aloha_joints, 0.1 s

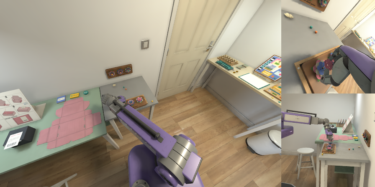R joints -39 82 63 -37 -82 94, 551 267 63, 0 1 -100, 65 -76 0, 14, tips 17 25 104, 17 71 105, 7 36 84, -8 31 76, -18 32 69. Torso joints 641. Base. Camera 31 160 816, 63 -10 -77, -15 -99 0
[-0.684, 1.429, 0.063, -0.647, -1.439, 1.638, 0.15, 0.017, 0.025, 0.104, 0.017, 0.071, 0.105, 0.007, 0.036, 0.084, -0.008, 0.031, 0.076, -0.018, 0.032, 0.069, 0.641, 0.000, 0.000, 0.000]

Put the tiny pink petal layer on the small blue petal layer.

[-0.681, 1.428, 0.061, -0.650, -1.441, 1.635, 0.14, 0.017, 0.025, 0.104, 0.017, 0.071, 0.105, 0.007, 0.035, 0.085, -0.009, 0.030, 0.076, -0.017, 0.032, 0.069, 0.641, 0.000, 0.000, 0.000]
